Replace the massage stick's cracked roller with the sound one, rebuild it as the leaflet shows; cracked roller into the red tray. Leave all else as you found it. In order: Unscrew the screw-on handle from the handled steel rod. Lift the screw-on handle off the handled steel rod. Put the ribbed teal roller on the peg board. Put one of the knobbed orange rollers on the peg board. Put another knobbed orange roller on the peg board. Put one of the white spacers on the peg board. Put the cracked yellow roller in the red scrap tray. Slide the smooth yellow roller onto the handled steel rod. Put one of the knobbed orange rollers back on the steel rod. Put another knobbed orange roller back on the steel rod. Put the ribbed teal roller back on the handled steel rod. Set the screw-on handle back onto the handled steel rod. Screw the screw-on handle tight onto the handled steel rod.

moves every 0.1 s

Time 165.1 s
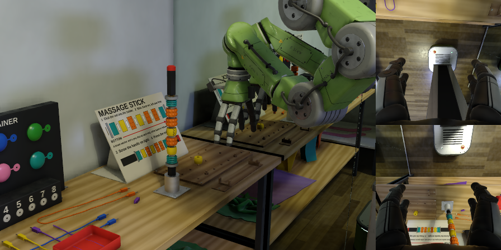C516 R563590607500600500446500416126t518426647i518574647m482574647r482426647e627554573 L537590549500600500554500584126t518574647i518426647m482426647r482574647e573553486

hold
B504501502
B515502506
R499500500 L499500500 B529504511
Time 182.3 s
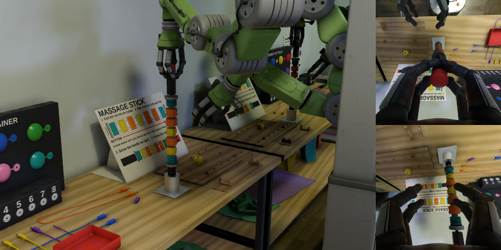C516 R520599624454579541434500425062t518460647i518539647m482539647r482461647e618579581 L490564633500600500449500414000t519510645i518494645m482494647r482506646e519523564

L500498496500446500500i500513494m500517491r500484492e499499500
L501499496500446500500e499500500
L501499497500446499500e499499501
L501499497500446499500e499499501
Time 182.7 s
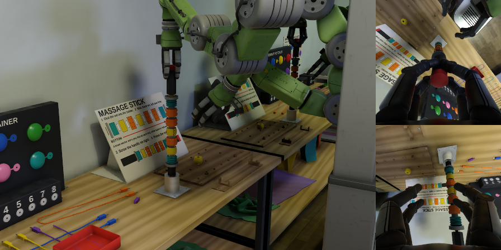C516 R520599624454579541434500425062t518460647i518539647m482539647r482461647e618579581 L490564633500600500527500404000t519510645i518494646m482494647r482506646e519523564

L501499497500446500500
L502499497500447500500
L502499497500457500500e499506503
L502499497500470500500
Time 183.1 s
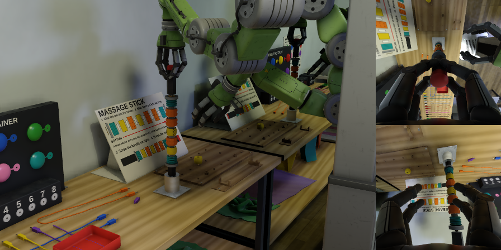C516 R520599624454579541434500425062t518460647i518539647m482539647r482461647e618579581 L490564633500600500585500447000t519510645i518494645m482494647r482506646e519526565

L502499497500483500500
hold
hold
L502499498500502499500t499495499i500510496m500514494r500487494
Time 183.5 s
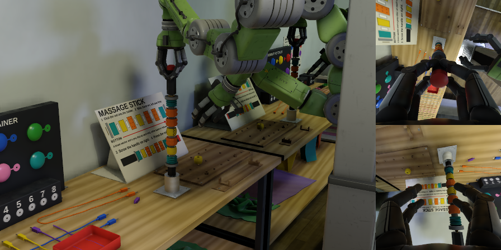C516 R520599624454579541434500425062t518460647i518539647m482539647r482461647e618579581 L490564633500600500592500461000t519510645i518494646m482494647r482506646e519526565

L502499498500503499500t500498499i500503498m500505498r500496498
L501499497500504500500t500501500i500499500m500499500r500501500
L501499497500505500500m500499500r500501500
L502499498500505500500t500502500i500499500m500498500r500502500
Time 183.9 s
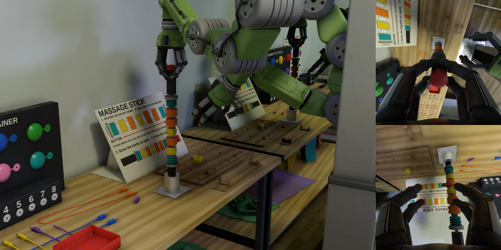C516 R520599624454579541434500425062t518460647i518539647m482539647r482461647e618579581 L490564633500600500590500456003t519511645i518491646m482493647r482508646e519526565

L501499498500507500500t500503500i500499500m500498500r500502500
L501499498500515500500t500507500i500493500m500493500r500508500
L501499498500525500500t500507501i500491500m500487499r500511500
L501500498500538500500i500490500m500487499
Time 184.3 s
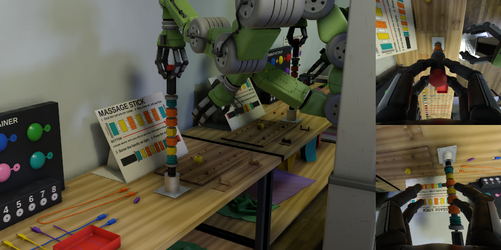C516 R520599624454579541434500425062t518460647i518539647m482539647r482461647e618579581 L490564633500600500578500437016t519517646i518485646m482486647r482514646e519525565

Re499501500 L500500498500549500500t499501501i500495500m500494500r500504500e500488497
L500499498501553500500i500499500m500499500
L500499499501554500500m500502500
L500499498500554500500
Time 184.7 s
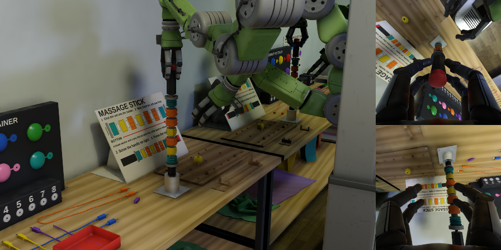C516 R520599624454579541434500425062t518460647i518539647m482539647r482461647e618579581 L490564633500600500523500403022t518518647i518481646m482480647r482519646e520520563

L501499498500554500500e500493501
L501499499500554500500e500498502
L501499499500554500500e499500502
L500499498500554500500e499500501
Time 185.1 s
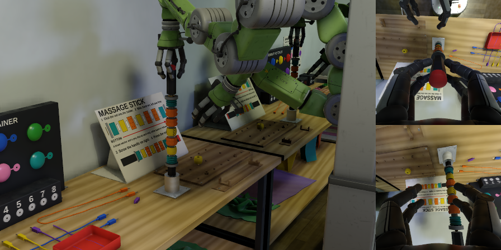C516 R520599624454579541434500425062t518460647i518539647m482539647r482461647e618579581 L490564633500600500437500422021t518518647i518481646m482481646r482519646e520519564

L500499498500554500500e500499501
L501499498500554500500e500499501
L501499498500554500500e500500501
L501500498500554500500e500501501
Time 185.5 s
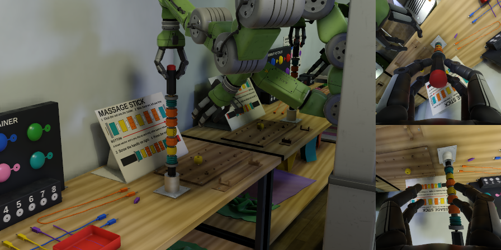C516 R520599624454579541434500425062t518460647i518539647m482539647r482461647e618579581 L490564633500600499400500492021t518518647i518481646m482481646r482519646e520519564

L500499498500554500500
L500499499500554500500e500499499
Re500499500 L501499499501554500500e500504500
L501499498501554500500e500504500
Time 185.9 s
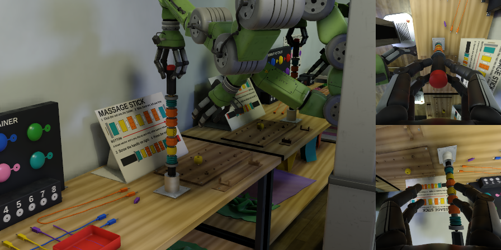C516 R520599624454579541434500425062t518460647i518539647m482539647r482461647e618580581 L490564633500600499425500566021t518518647i518481646m482481646r482519646e520519564

L501499498500554500500e500501500
L501500498500554500500
L500499498501554500500e500498499
L500499498501554500500e500501499
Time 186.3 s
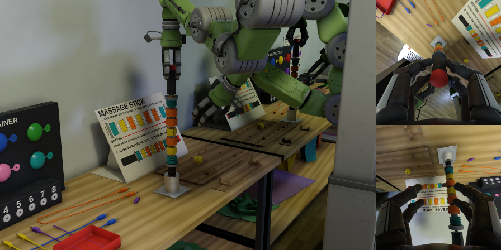C516 R520599624454579541434500425062t518460647i518539647m482539647r482461647e618579581 L490564633500600500496500600021t518518647i518481646m482481646r482519646e520518563

L500499498500554500500e500501500
L501498499500554500500e500501500
L501499499500554500500e500501500
L501499498500554500500e500499499
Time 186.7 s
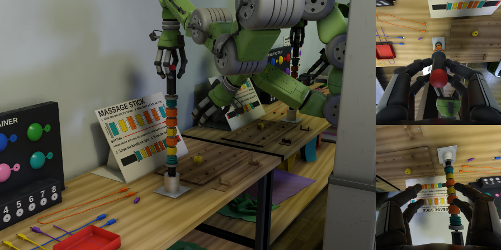C516 R520599624454579541434500425062t518460647i518539647m482539647r482461647e618580581 L490564633500600500570500572021t518518647i518481646m482481646r482519646e520519563

L500499498501552500500e499500499
L500499498501543500500
L500499498500531500500
L501499498500517500500
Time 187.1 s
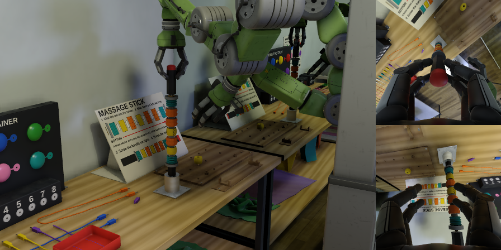C516 R520599624454579541434500425062t518460647i518539647m482539647r482461647e618579581 L490564633500600500599500516021t518518647i518481646m482481646r482519646e520517563

hold
hold
hold
L500499499500497500500t500495500i500504500m500504500r500496500
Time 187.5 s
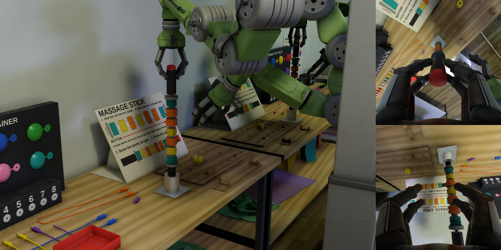C516 R520599624454579541434500425062t518460647i518539647m482539647r482461647e618579581 L490564633500600501599500511021t518518647i518481646m482481646r482519646e520517563

L500499499500495500500
L500499498500493500500t500495500i500504500m500504500r500496500
L500500498500489500500t501500500i500504500m500505500r500496500
L500500498500482500500i500504500r500496500
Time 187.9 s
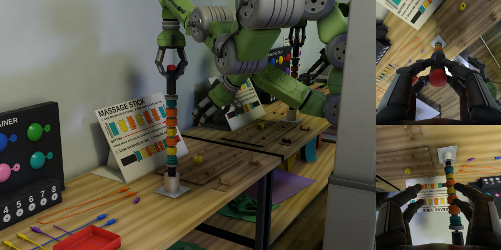C516 R520599624454579541434500425062t518460647i518539647m482539647r482461647e618579581 L490564633500600500598500522013t518514647i518486646m482486646r482514646e520518563

L500499498500475500500t500500499i500504500m500505500r500496500
L500499498500463500500i500504500m500505500r500496500
L501499498500452500500i500504500m500505500r500496500
L501499498500447500500i500505500m500505500r500496500
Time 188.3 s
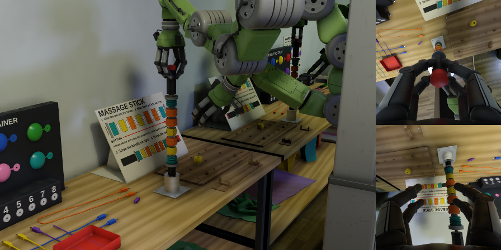C516 R520599624454579541434500425062t518460647i518539647m482539647r482461647e618579581 L490564633500600500573500569008t518514646i518490646m482491647r482509646e520521564

L501499499500446500500i500505500m500501500r500496500
L501499499500446500500i500501499m500502499r500499499e500503503
L501499499500446501500t500496499i500507497m500508496r500493497e501498501
L501500498500446501500t500491497i500513494m500515493r500487494e500498501
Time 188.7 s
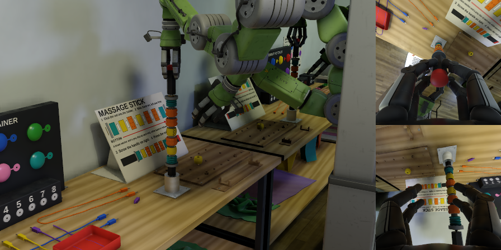C516 R520599624454579541434500425062t518460647i518539647m482539647r482461647e618579581 L490564633500600500501500600006t518514646i518492647m482492647r482508646e520523564

L500499498500446500500t500489496i500516492m500518491r500484492e499500502
L500499499500446500500t500491496r500484492e499500502
L500499499500446500500t500491496i500515493m500517492r500483492e499498502
L500499498500446500500e499498501
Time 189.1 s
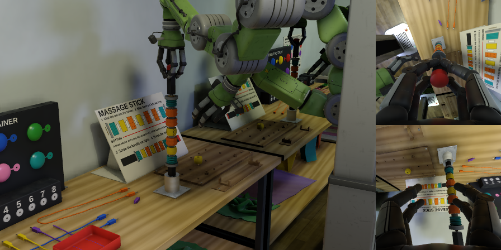C516 R520599624454579541434500425062t518460647i518539647m482539647r482461647e618579581 L490564633500600499429500570000t519511645i518494646m482494646r482507646e520523565

L499498498500446500500e499499501
L499499498500446500500i500514493r500484493e499499501
L499499498500446500500e499499501
L499499497500446500500e500498501
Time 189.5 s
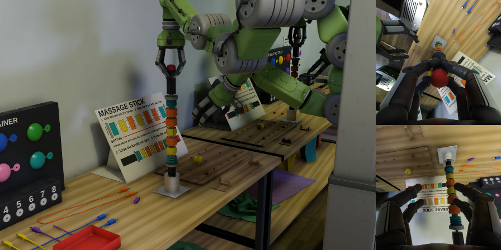C516 R520599624454579541434500425062t518460647i518539647m482539647r482461647e618579581 L490564633500600500400500497000t519511645i518495646m482494646r482507646e519523565

L499499497500446500500e500499501
L500499497500445500500e500500501
L500499497500445500500e500500501
L500499497500446500500e500499501
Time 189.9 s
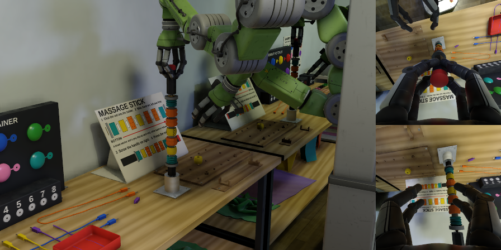C516 R520599624454579541434500425062t518460647i518539647m482539647r482461647e618579581 L490564633500600500433500425000t519510645i518495646m482493646r482506646e519523565

L500499496500447500500e499499501
L500499496500446500500e499500501
L501499497500446500500e499500501
L501499497500446500500e499499501
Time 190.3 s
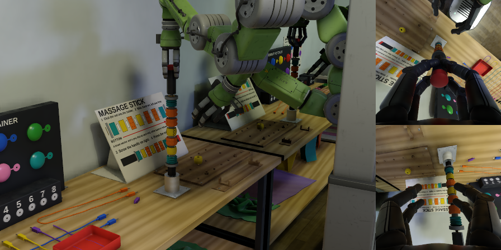C516 R520599624454579541434500425062t518460647i518539647m482539647r482461647e618579581 L490564633500600500507500400000t519510645i518495646m482493647r482506646e519523564

L501499496500446499500e499500500
L501499497500446499500e499501500
L501499497500447500500
L502499497500457500500
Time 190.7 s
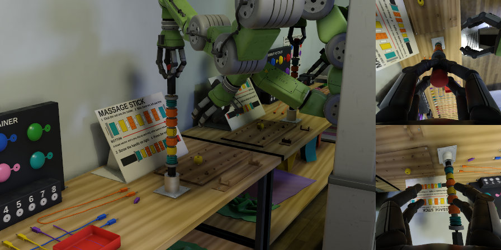C516 R520599624454579541434500425062t518460647i518539647m482539647r482461647e618579581 L490564633500600500576500436000t519510645i518494646m482493647r482506646e519524565

L502499497500469500500
L501499497500484500500
hold
hold
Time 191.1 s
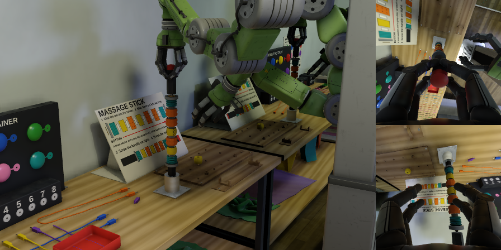C516 R520599624454579541434500425062t518460647i518539647m482539647r482461647e618579581 L490564633500600500592500460000t519510645i518495646m482493646r482506646e519526565

Lt499495498i500511495m500514494r500488494
L502499498500503499500t500498499i500504498m500505498r500496498
L502499497500504499500t500501500i500499500m500499500r500501500
L502499497500504500500t500501500i500499500m500499500r500501500
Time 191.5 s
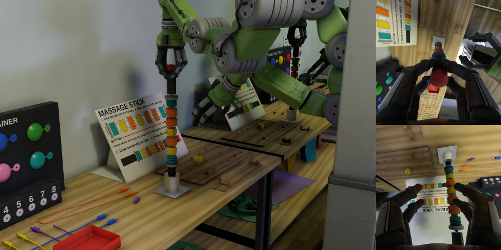C516 R520599624454579541434500425062t518460647i518539647m482539647r482461647e618579581 L490563633500600500591500458002t519511645i518493646m482492647r482507647e519525565

L501500498500506500500t500502500i500499500m500498500r500502500
L501500498500509500500t500503500i500499500m500498500r500502500
L501500498501515500500t500507501i500493500m500493500r500508500
L501500498501524500500t500507501i500489500m500489500r500512500
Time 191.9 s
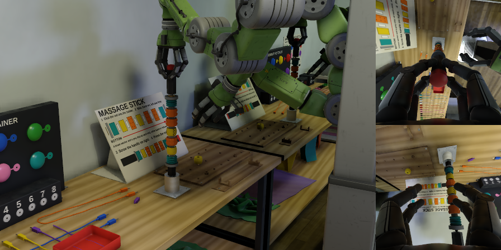C516 R520599624454579541434500425062t518460647i518539647m482539647r482461647e618579581 L490563633500600500584500446010t519515646i518489647m482489647r482510646e519525565

L501499498500537500500t499504501i500489500m500490500r500512500
L500498498500548500500t499500500i500494500m500495500r500505500
Re499501500 L500499498500554500500i500499500m500499500e501485498
L500499498500554500500r500498500
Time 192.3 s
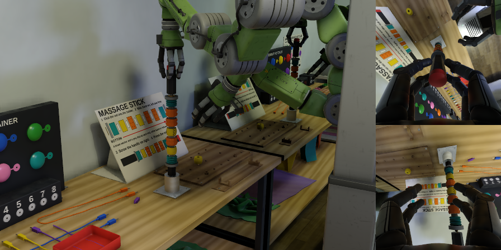C516 R520599624454579541434500425062t518460647i518539647m482539647r482461647e618579581 L490564633500600500533500406022t518518646i518480647m482480647r482520646e519521564

L501499499500554500500m500501500
L501499499500554500500i500501500e500494499
L501499498500554500500t500501500e500499500
L501499498500554500500e499501500
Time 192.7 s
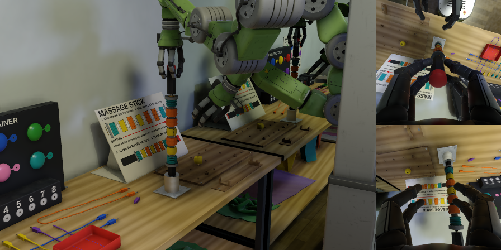C516 R520599624454579541434500425062t518460647i518539647m482539647r482461647e618579581 L490563633500600500464500407021t518518646i518481646m482481647r482518646e520518563

L501499498500554500500e499501500
L501499498500555500500e500500500
L500500498500554500500e500500501
L500500499500554500500e499500500
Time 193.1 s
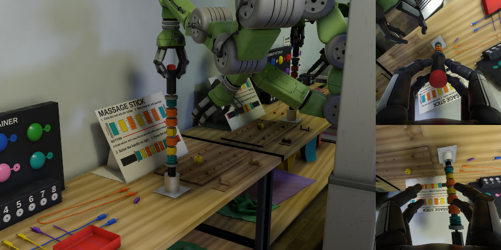C516 R520599624454579541434500425062t518460647i518539647m482539647r482461647e618580581 L490564632500600499404500471021t518519646i518481646m482481647r482518646e520518563

L500499499500554500500e500500500
L501499498500554500500e500500500
L501499498500554500500e500500499
L501499498500555500500e500501499
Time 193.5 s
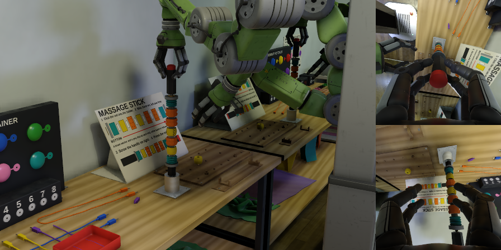C516 R520599624454579541434500425062t518460647i518539647m482539647r482461647e618579581 L490564633500600499413500549021t518519646i518481646m482481647r482518646e520518564

L501499498500555500500e500502499
L501499498500554500500e500501499
L500499499501554500500e500500499
L500499499501554500500e499501499
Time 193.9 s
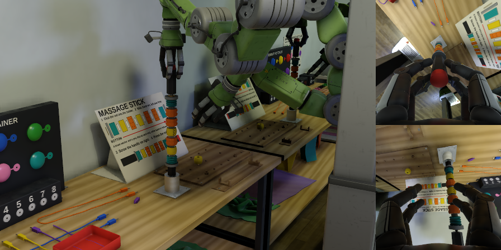C516 R520599624454579541434500425062t518460647i518539647m482539647r482461647e618580581 L490563633500600500476500597021t518519646i518481646m482481647r482518646e520518563

L500499498500554500500e499502500
Re501498500 L501499498500554500500
L501499498500554500500e500499500
Re500499500 L501499498500554500500e499503501
